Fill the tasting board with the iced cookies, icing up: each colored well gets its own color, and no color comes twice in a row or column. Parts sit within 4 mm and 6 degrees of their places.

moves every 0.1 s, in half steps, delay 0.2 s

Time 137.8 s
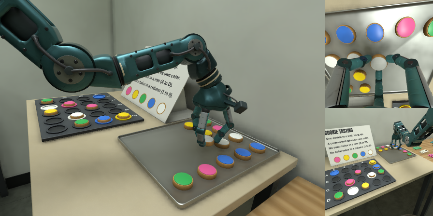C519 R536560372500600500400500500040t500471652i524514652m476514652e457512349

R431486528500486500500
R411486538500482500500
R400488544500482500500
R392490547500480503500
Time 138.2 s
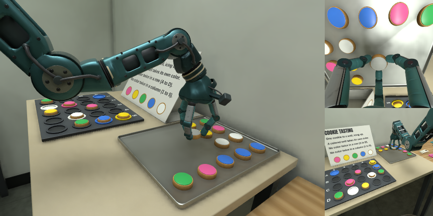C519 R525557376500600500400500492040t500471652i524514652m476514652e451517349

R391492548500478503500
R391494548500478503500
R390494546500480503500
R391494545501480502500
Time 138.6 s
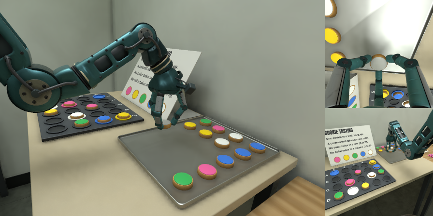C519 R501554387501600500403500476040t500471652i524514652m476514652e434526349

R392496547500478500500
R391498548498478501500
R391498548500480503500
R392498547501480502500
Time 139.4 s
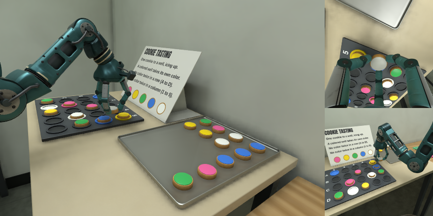C519 R456553406501600500414500448040t500471652i524514652m476514652e414531347

R392502547501480502500
R392504547500478503500
R392504547500478503500
R392506547501480502500
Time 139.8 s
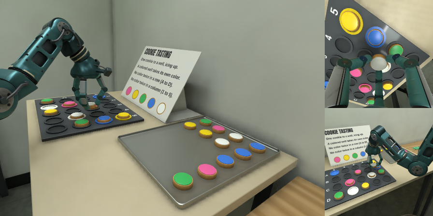C519 R433554415500600500423500436040t500471652i524514652m476514652e409531349

R392506547501480502500
R392510547500480500500
R394512546501480502500
R405516540501482502500
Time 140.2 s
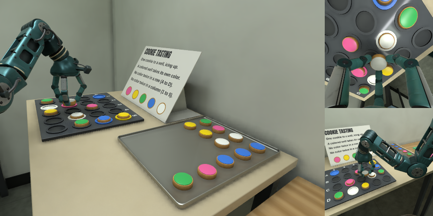C519 R414555423500600500432500427040t500471652i524514652m476514652e405530353

R417518536501482502500
R433522528500486503500
R450522520501490502500
R471520512
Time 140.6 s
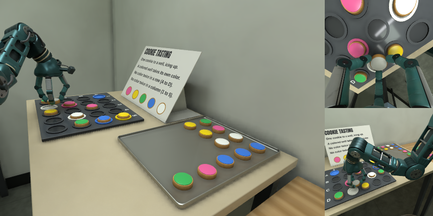C519 R393559432500600500443500418040t500471652i524514652m476514652e397528359

R486516505
R497510502
hold
hold
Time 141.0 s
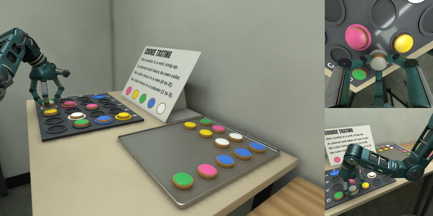C519 R389562433500600500444500417040t500471652i524514652m476514652e396528359

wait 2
R500506500
R500512500t500506498i492496497m508495497
R502512499t500502499i497498499m503498499
Rt500499500i501500500m499500500
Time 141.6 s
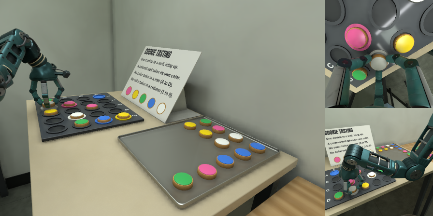C519 R389563434500600500444500417040t500471652i524514652m476514652e396528359

Rt500499500i501501500m499501500
R500502500t500498500i502501500m498501500
Rt500498500i502501500m498501500
Ri503501500m498501500
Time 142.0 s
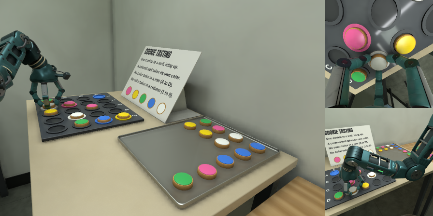C519 R389564433500600500444500417043t500469652i525514652m475515652e396528359

hold
R500500500t500499500i504502501m496502501
R500496500i504502501m496502501
R500492500m496502501
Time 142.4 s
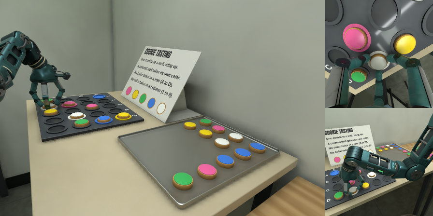C519 R389564433500600500444500417047t500467652i527516652m473515652e396528359

R500484500500498500500t500499500m498501500
R503476498500500500500
R519470488500504500500t500499500
R539470478500510500500
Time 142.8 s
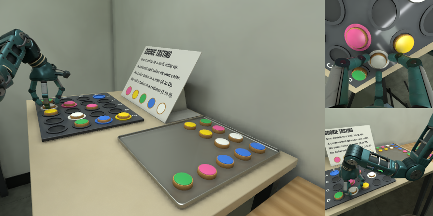C519 R390561433500600500444500417052t500466652i530517652m470517652e396528359

R565476460498516501500
R587482446498520501500
R600486439499522498500
R601490438499522498500
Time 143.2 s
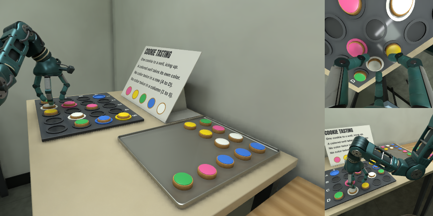C519 R402556426499600500436500423053t500466652i530517652m470517652e400530355

R601492438499524498500
R601494438499524498500
R601496438499524498500
R601498438499524498500
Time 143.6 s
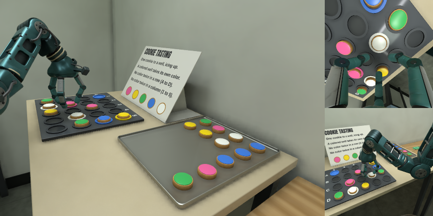C519 R422554414500600500425500434053t500466652i530517652m470517652e406532346

R602498440499524498500
R602500440499522498500
R602500440499522498500
R601500438499524498500
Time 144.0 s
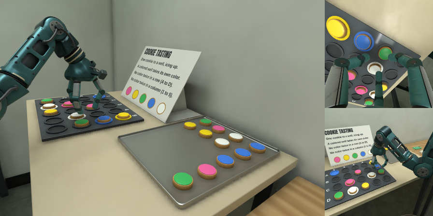C519 R443554401499600500415499448053t500466652i530517652m470517652e409533341

R601500438499524498500
R604502438499524498500
R602502440499524498500
R602502440500524497500
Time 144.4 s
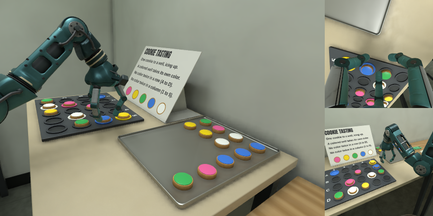C519 R462554390499600500408499461053t500466652i530517652m470517652e412533339

R602504440500524497500
R604504438499524498500
R602504440499524498500
R602506440499524498500
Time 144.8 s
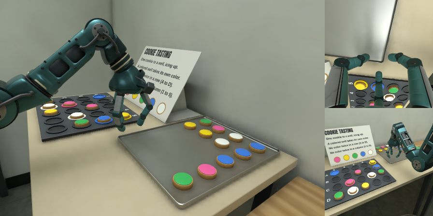C519 R485555376499600500402499479053t500466652i530517652m470517652e422531341

R602506440499522498500
R602506440499522498500
R602508440499524498500
R601508441499524498500
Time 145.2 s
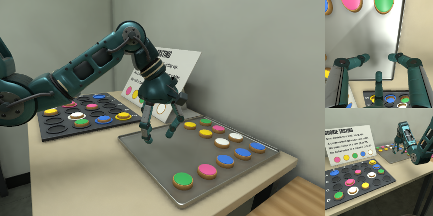C519 R506556363499600500400499495053t500466652i530517652m470517652e434528341

R592508445500522497500
R582510453500518497500
R565512463499516498500
R551510471499512498500
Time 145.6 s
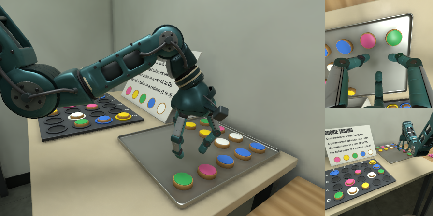C519 R525558352499600501401499511053t500466652i530517652m470517652e447522339

R532510483499508498500
R520508490
R508506497
hold
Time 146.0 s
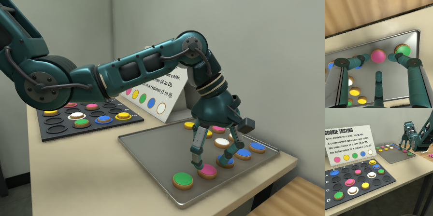C519 R533560347499600500401499517053t500466652i530517652m470517652e453518338

hold
hold
hold
R500516500
R498530497
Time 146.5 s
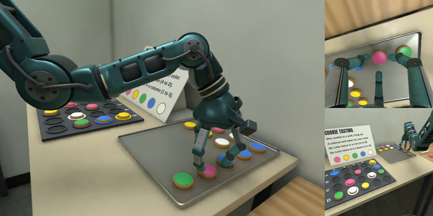C519 R533560347499600500401499517053t500466652i530517652m470517652e453518338

R496532498
R499522498t500502500i498499500m502499500
R500514500t500505500i496498500m504498500
Ri496498500m504498500
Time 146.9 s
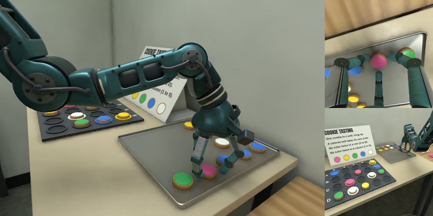C519 R533566347499600500401499517052t500466652i530517652m470517652e452519338

Rt500504500i496498500m504498500
Ri497498499m503498499
Rt500505499i493496498m507496498
R500498500t500508497i489494496m511494496
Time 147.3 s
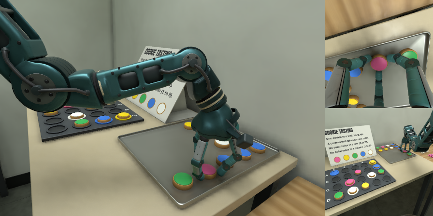C519 R533567347499600500401499517043t500471652i526515652m474515652e452519338

R500490500t500508497
R500478500
R500468500i490494496
R500466500
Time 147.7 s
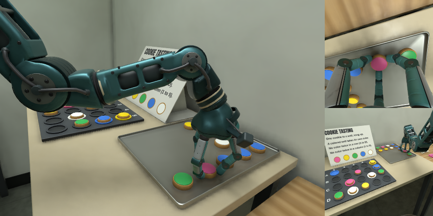C519 R533565347499600500401499517040t500472652i525514652m475514652e452519338

R500476500
R500490500500500500500
hold
hold
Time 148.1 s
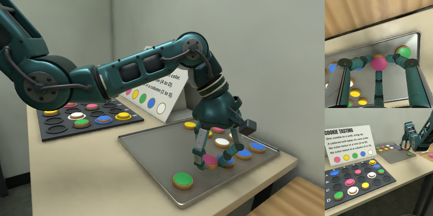C519 R533560347500600500401500517040t500472652i525514652m475514652e453518338

R489494506
R476486511500496500500
R454484522500492500500
R436484531500488500500
R413486541500484500500
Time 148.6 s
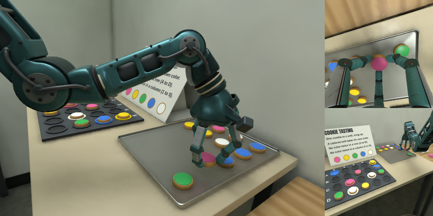C519 R530558348500600500401500515040t500472652i525514652m475514652e449520339

R402486547500480500500
R398488550500480500500
R396490549500480503500
R396494549500480503500
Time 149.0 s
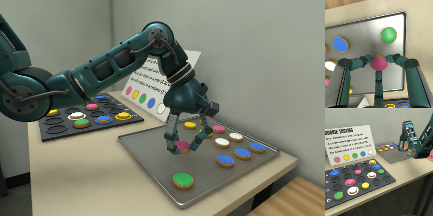C519 R512555357501600500400501504040t500472652i525514652m475514652e435527340

R396496549500480503500
R395496550501480502500
R396496549501480502500
R396500549501478502500
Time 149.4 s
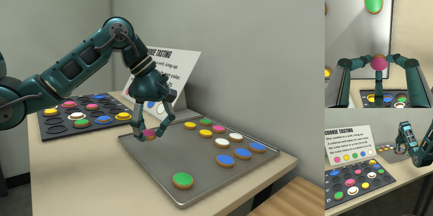C519 R491554366501600499401501490040t500472652i525514652m475514652e421531339

R395502547500480503500
R394502548500480503500
R392502547501480502500
R393506544501480502500
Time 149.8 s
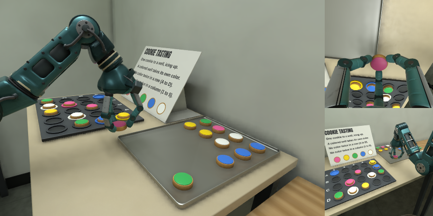C519 R469553376501600499403501475040t500472652i525514652m475514652e410533335

R392508540500480503500
R391510535500480503500
R393514531501480502500
R400518521501482502500
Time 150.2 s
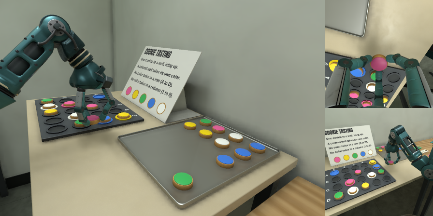C519 R447554384501600499408501462040t500472652i525514652m475514652e404534329

R411522512501484502500
R430526508500488503500
R450528503500492503500
R470524500500494503500
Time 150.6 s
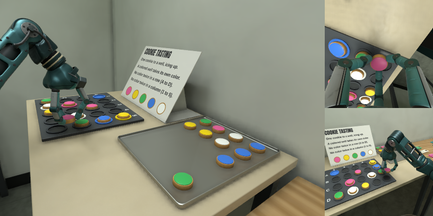C519 R430557388501600500412501452040t500472652i525514652m475514652e404533323

R486520501
hold
R498504501
hold
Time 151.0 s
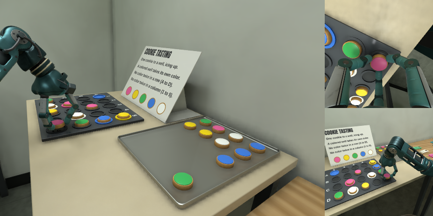C519 R422563388500600499415500448040t500472652i525514652m475514652e404533320

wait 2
R500506497
R500510497t500505498i493496497m507496497
R499508498t500502499i497498499m503499499
Rt500499500i501500500m499500500
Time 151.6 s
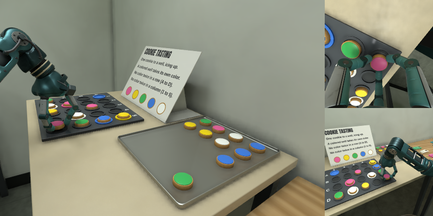C519 R422564388500600499415500448040t500472652i525514652m475514652e404533319

Rt500499500i501501500m499501500
Rt500498500i502501500m498501500
Rt500498500i502501500m498501500
Rt500498500i503501500
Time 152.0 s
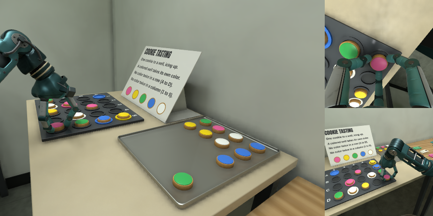C519 R422564388500600500415500448043t500471652i526515652m474515652e404533319

hold
Rt500498500i504502501m499501500
R500496500t500498500
R500492500t500498500m499501500
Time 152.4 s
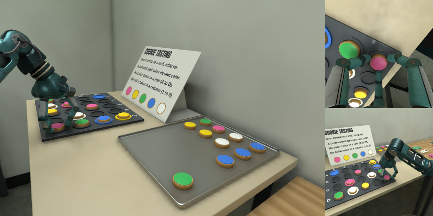C519 R422564388500600500415500448048t500468652i528516652m472516652e404533319

R500484500m499501500
R504476499t500499500
R520470500502504499500
R543468500500506500500
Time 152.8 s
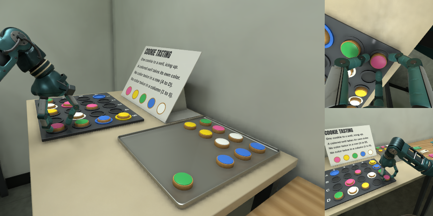C519 R422561388500600500415500448052t500466652i530517653m471517652e404533320

R574472499500512500500
R601478494500514500500
R613486487500516500500
R617490482499518498500
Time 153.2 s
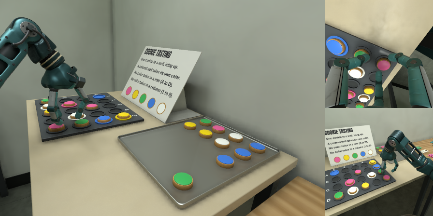C519 R436556387500600500411500454052t500466652i530517653m470517652e404534326

R616494477499518498500
R616494474500518497500
R614496471500518497500
R614498468499518498500
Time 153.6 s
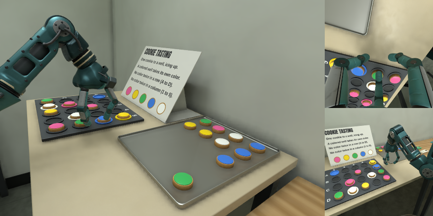C519 R459554383499600500406499465052t500466652i530517653m470517652e409533335

R614500468499518498500
R614502468499518498500
R613502467500516497500
R613504467500516497500
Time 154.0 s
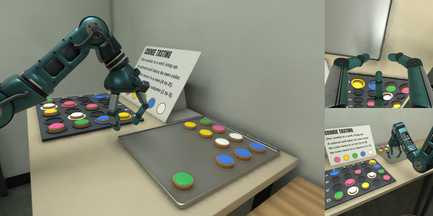C519 R483554377499600500403499478052t500466652i530517653m470517652e421531341

R613504467500518497500
R613504467499518498500
R613506467499518498500
R613508467499518498500
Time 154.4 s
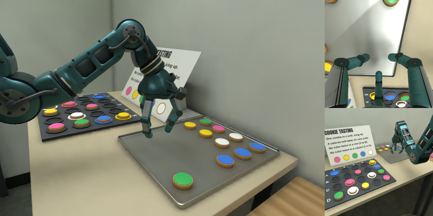C519 R506554370499600500401499490052t500466652i530517653m470517652e435527343

R611510468500518497500
R610510469500518497500
R601510471500516497500
R591512474500514497500
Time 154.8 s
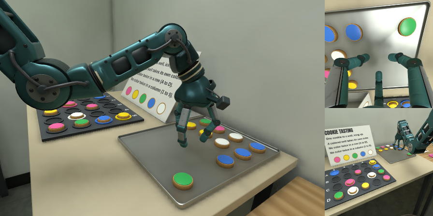C519 R529556363499600500400499502052t500466652i530517653m470517652e452518344

R570514479499510498500
R555514486499508498500
R535512493500506497500
R520510497
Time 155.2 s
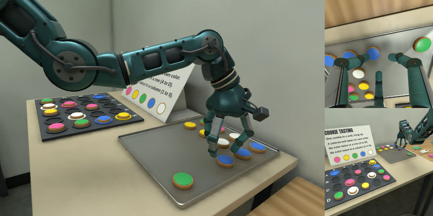C519 R545559358499600500401499510052t500466652i530517653m470517652e464508344

R509506498
R503502500
R500502500500500500500
hold
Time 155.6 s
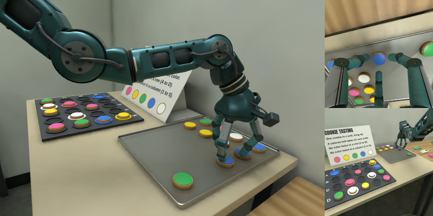C519 R547560357500600500401500512052t500466652i530517653m470517652e466506344

hold
hold
R498514504
R495530506
R494532505
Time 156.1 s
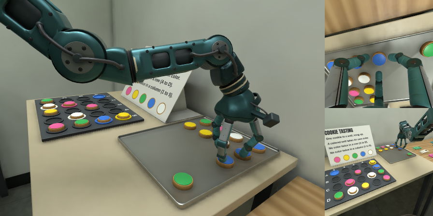C519 R547560357500600500401500512052t500466652i530517653m470517652e466506344

R498524501t500502500i497499500m502499500
R500512500t500504500i496497500m504498500
R502506499t500504500
Rt500504500i496498500m504498500
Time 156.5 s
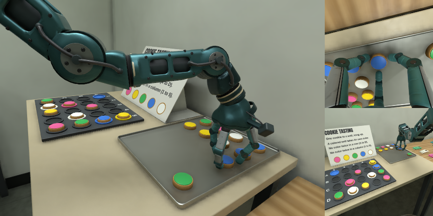C519 R547566358500600500401500512048t500468652i528516653m472516652e465507344

R500500500t500501500i497498499
Rt500505499i493496498m507496498
R500498500t500508498i489494496m510494496
R500490500t500508497
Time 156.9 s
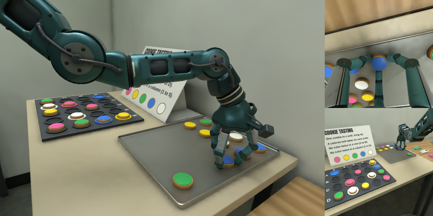C519 R547567358500600500401500512042t500470652i525514652m475514652e465507344

R500478500i490494496
R498468501
R498466501
R500476500
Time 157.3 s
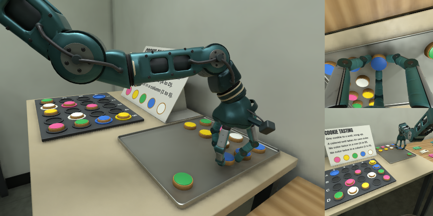C519 R547563358500600500401500512040t500471652i524514652m476514652e465507344

hold
hold
hold
R488494504500498500500
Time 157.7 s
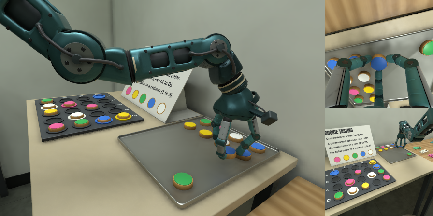C519 R547560358500600500401500512040t500471652i524514652m476514652e465507344

R474488509500496500500
R451484518500492500500
R430484523500488500500
R410486531500484500500
R400488534498480501500
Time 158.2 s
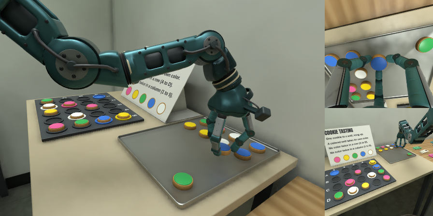C519 R540557360500600500400500508040t500471652i524514652m476514652e458513344

R392490537500480503500
R391492538500480503500
R389494536500480503500
R389496536500480503500
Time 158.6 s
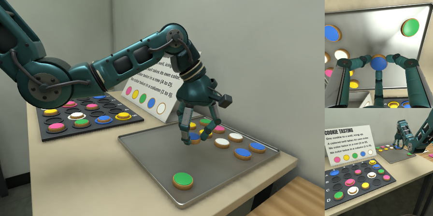C519 R522555366501600500400501496040t500471652i524514652m476514652e446521344

R391496538501480502500
R389496539501480502500
R391498538500480503500
R391498538498480501500
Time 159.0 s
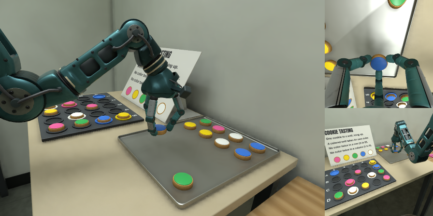C519 R497554375501600500402501481040t500471652i524514652m476514652e427529343

R391500538498478501500
R389500536500480503500
R391502538501480502500
R391502538501480502500
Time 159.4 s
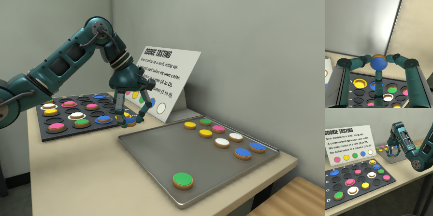C519 R477553381501600500405501468040t500471652i524514652m476514652e418532340

R392504537501480502500
R391504538500480503500
R391506538500480503500
R391508538500480503500
